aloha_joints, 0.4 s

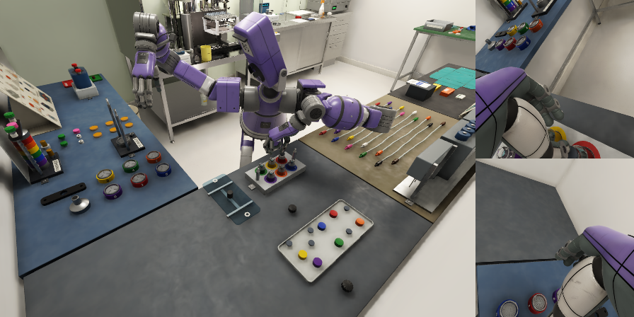R joints 54 118 23 91 -64 90 -169, 401 -418 307, 0 0 -100, 100 0 0, 96, tips 15 -12 123, 21 106 124, 4 106 125, -13 107 122. L joints 137 47 -77 127 111 -66 -5, 379 23 80, 1 1 -100, -5 100 1, 27, tips 16 -28 123, 24 -69 125, 6 -70 125, -10 -40 66. Torso joints 252. Base. Camera 1146 -97 672, -77 -3 -64, -5 100 1
[2.396, 0.815, -1.346, 2.213, 1.931, -1.146, -0.081, 0.28, 0.016, -0.028, 0.123, 0.024, -0.069, 0.125, 0.006, -0.070, 0.125, -0.010, -0.040, 0.066, 0.941, 2.060, 0.402, 1.580, -1.113, 1.576, -2.948, 1.00, 0.015, -0.012, 0.123, 0.021, 0.106, 0.124, 0.004, 0.106, 0.125, -0.013, 0.107, 0.122, 0.252, 0.000, 0.000, 0.000]

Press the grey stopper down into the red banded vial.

[2.404, 0.855, -1.318, 2.130, 1.956, -1.201, -0.108, 0.46, 0.014, -0.013, 0.125, 0.024, -0.073, 0.125, 0.006, -0.074, 0.125, -0.010, -0.040, 0.065, 0.941, 2.062, 0.403, 1.579, -1.112, 1.576, -2.948, 1.00, 0.015, -0.012, 0.123, 0.021, 0.106, 0.124, 0.004, 0.106, 0.125, -0.013, 0.107, 0.122, 0.251, 0.000, 0.000, 0.000]
